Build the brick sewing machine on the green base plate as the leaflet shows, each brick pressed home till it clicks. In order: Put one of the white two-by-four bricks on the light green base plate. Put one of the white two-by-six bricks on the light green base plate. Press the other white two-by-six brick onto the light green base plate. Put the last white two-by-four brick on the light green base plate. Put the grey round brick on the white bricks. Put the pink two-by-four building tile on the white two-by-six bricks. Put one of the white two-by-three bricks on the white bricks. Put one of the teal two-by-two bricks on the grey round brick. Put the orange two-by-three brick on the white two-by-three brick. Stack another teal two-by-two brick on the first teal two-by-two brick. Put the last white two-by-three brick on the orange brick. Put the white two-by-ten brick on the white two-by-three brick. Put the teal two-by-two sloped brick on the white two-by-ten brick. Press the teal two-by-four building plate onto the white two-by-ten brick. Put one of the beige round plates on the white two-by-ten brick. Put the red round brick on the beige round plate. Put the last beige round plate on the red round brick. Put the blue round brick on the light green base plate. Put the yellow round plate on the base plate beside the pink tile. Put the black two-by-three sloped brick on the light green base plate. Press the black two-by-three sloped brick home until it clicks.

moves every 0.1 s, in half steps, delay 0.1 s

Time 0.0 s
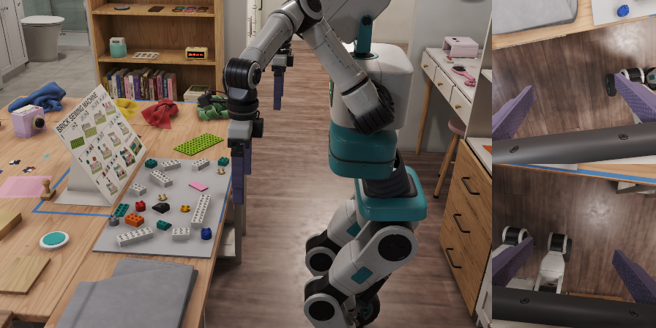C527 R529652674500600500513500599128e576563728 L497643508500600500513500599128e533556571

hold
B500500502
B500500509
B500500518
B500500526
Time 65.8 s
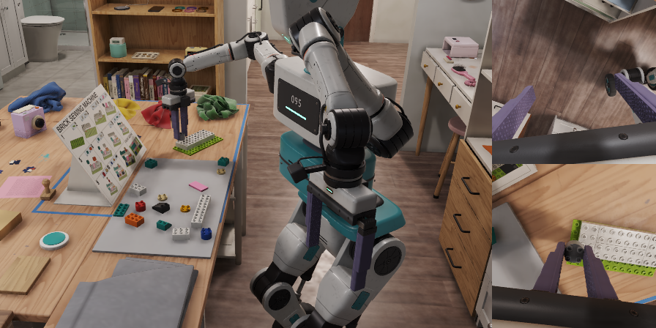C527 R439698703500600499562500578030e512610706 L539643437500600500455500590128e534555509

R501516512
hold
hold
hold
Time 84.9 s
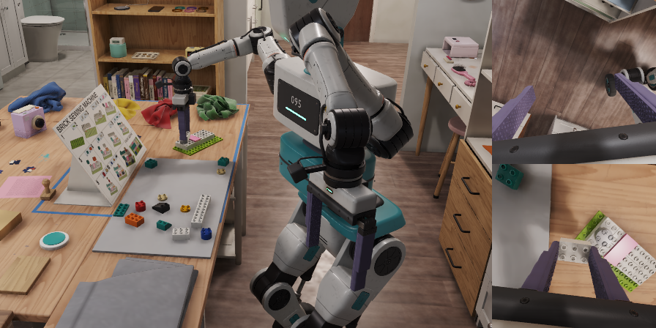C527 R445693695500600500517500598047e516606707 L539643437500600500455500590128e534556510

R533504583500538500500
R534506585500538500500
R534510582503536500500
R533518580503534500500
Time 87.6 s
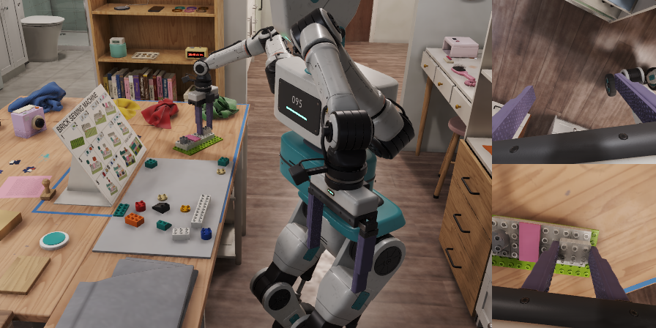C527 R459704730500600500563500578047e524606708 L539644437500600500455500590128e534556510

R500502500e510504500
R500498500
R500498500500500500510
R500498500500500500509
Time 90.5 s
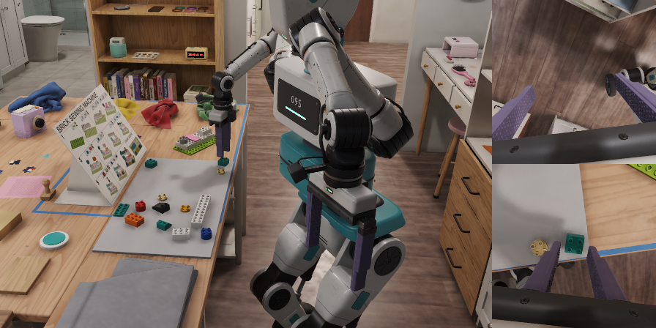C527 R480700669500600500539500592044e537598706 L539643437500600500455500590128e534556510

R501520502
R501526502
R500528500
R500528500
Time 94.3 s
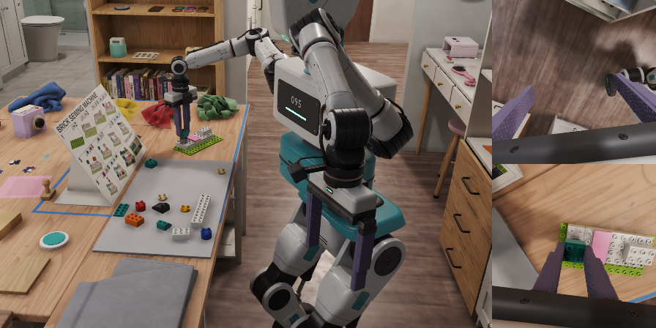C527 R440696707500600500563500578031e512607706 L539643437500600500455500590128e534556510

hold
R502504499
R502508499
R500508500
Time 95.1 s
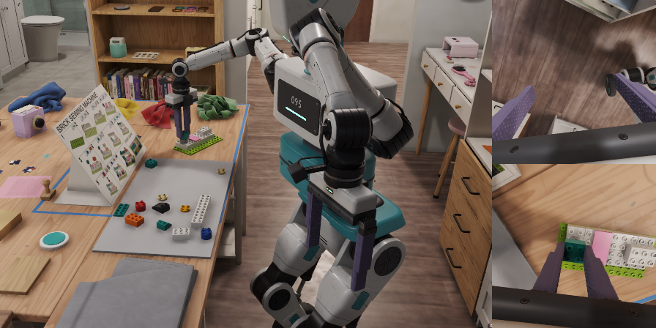C527 R441698707500600500563500578031e512607706 L539644437500600500455500590128e534556510

R500522500
R500520500
hold
hold
R500510500
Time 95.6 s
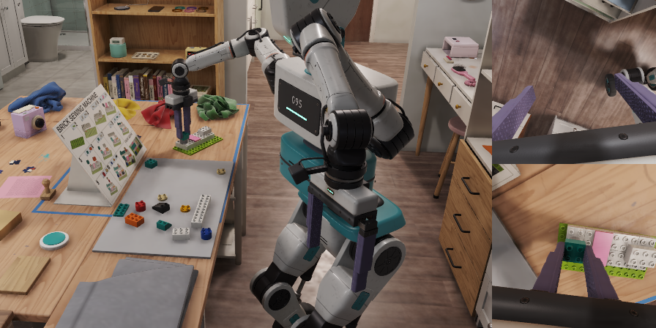C527 R441699707500600500563500578031e511607706 L539644437500600500455500590128e534556510

R500502500500500500510
R500500500500500500509
R500498500
hold
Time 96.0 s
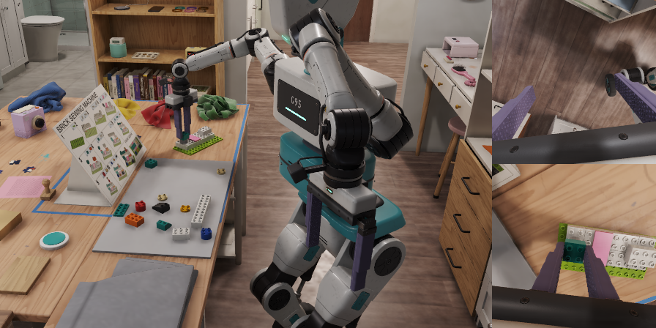C527 R441699707500600500563500578040e512607706 L539644437500600500455500590128e534556510

R500498500
R500486500
R498468494500500500504
R498442477
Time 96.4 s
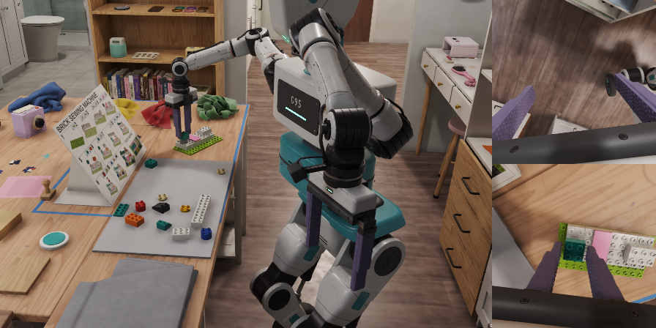C527 R440695706500600500563500578040e513607706 L539643437500600500455500590128e534556510

R493426458500498500500
R489430433
R485444411500498500500
R484460399499496498500e465514494
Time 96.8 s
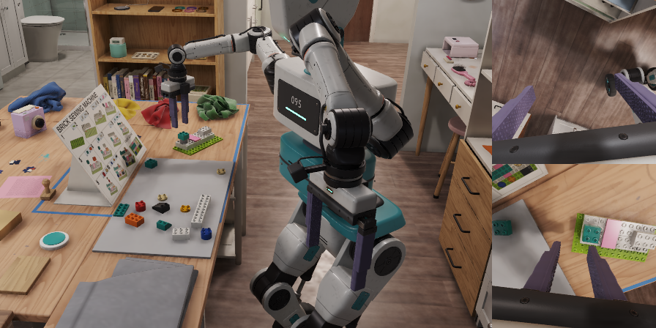C527 R438681692499600500562500579044e512606706 L539643437500600500455500590128e534556510

R483472395499496498500e456520491
R481484392e448522487
R482492390500496500500
R482498390
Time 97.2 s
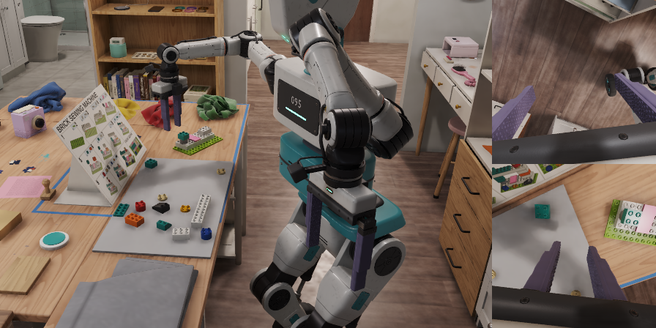C527 R435677672500600501560500580044e504609704 L539643437500600500455500590128e534556510

R482502390497496500500
R482506390
R482510390500496500500
R482514390500496500500
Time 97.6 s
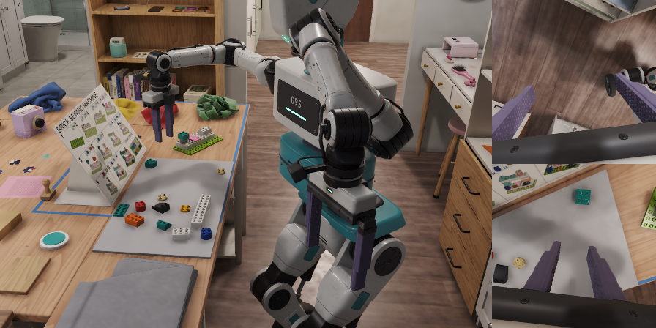C527 R431677648500600500558500581044e489615698 L539643437500600500455500590128e534556510

R481514392e428522444
R481516392498498501500e432522436
R481518392498496501500e437524433
R485526394
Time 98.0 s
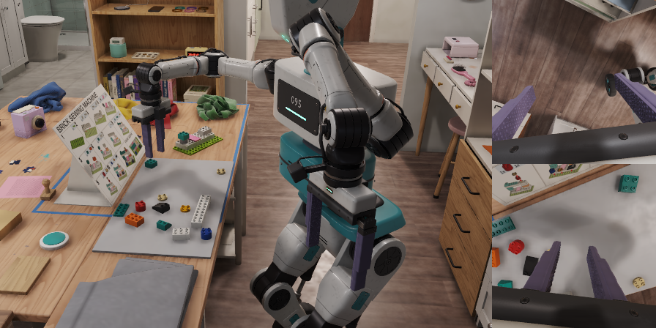C527 R426680624500600500556500583044e473621686 L539643437500600500455500590128e534556510

R482524393498496501500
R482526393
R483530395500496500500
R483532395
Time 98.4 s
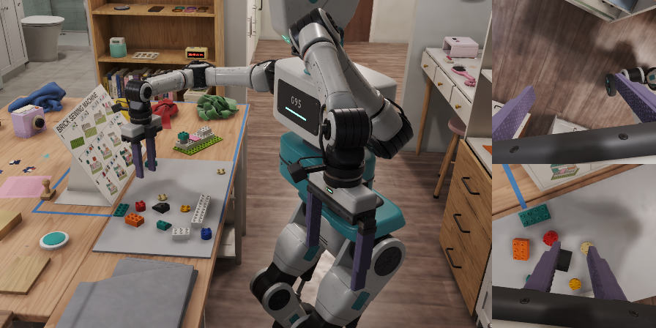C527 R422687598501600501554499584044e458628663 L539643437500600500455500590128e534556510

R483536398498496501500
R484540402
R485542414
R490538440
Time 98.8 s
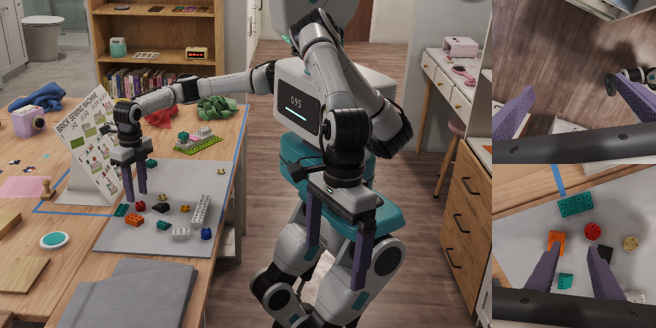C527 R418695577501600500552499585044e453633643 L539643437500600500455500590128e534556510

R494530469
R497516490
R499506498498498501500
hold
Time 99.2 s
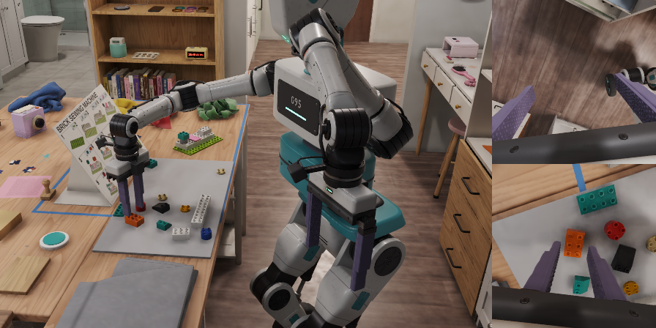C527 R418699572501600500552500585044e453634639 L539643437500600500455500590128e534556510

R498500501
hold
R500504500
R500508500
R500518500
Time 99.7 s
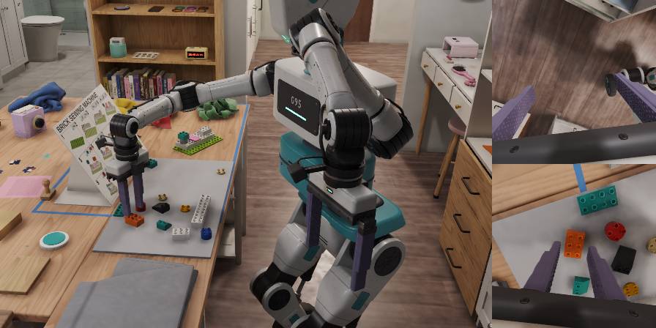C527 R418700572500600500551500586044e453635639 L539643437500600500455500590128e534556510

R500526500
R500530500e502506499
R500526500
R500520500
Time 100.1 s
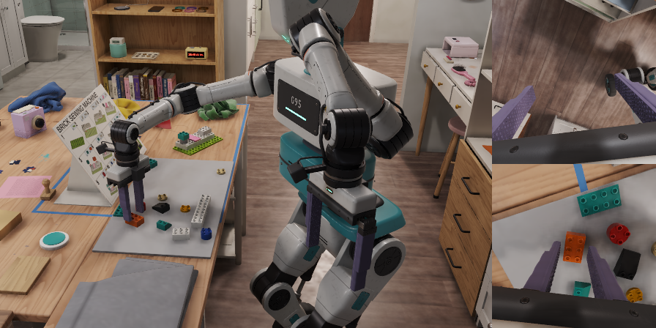C527 R417706573500600500552500586044e453636639 L539643437500600500455500590128e534556510

R500514500
hold
hold
R500500500500500500460
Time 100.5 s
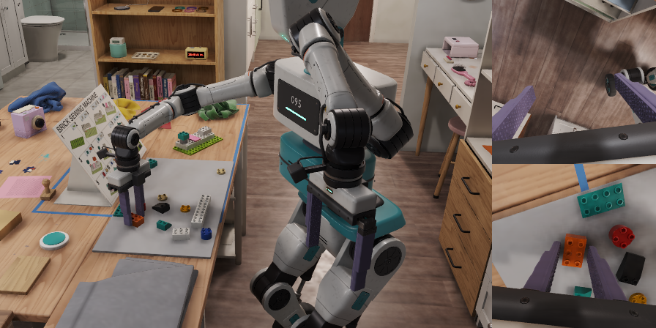C527 R418708573500600500551500586044e453637639 L539643437500600500455500590128e534556510

R500500500500500500460
R500500500500500500460
hold
R500500500500500500469
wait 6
R501484504
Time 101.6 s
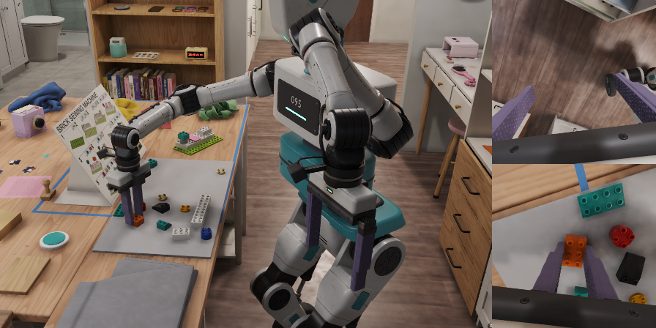C527 R418708573500600500551500586031e453637639 L539643437500600500455500590128e534556510

R503468510
R507450532500496500500
R515442556500490500500
R520446580500482500500
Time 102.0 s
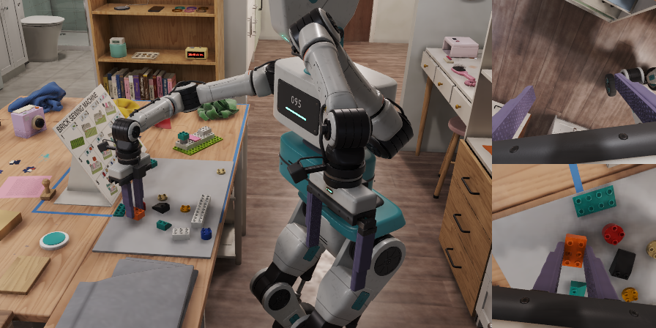C527 R419700577500600500550500587031e454634647 L539644437500600500455500590128e534556510

R526456593502474499500
R526466601502472499500
R527474602500470497500e537470595
R527480605500470497500
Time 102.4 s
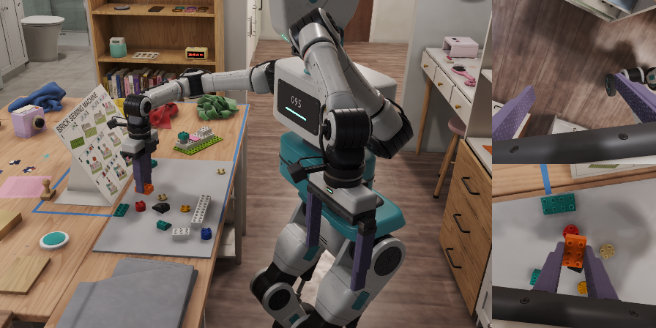C527 R424691598499600499532501595031e460628667 L539644437500600500455500590128e534556510

R527482605502470499500
R528488607502470499500
R528490607502472499500
R527492605502472499500
